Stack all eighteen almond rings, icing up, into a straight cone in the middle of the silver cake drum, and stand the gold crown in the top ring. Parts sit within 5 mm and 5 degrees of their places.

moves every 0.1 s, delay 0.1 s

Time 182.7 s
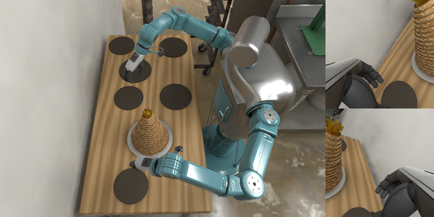C558 R468711427500600500422500437043t515518625i521575625m504576625e519683504 L484724319500600500593500464055t515488625i521419626m504418625e572700296

done
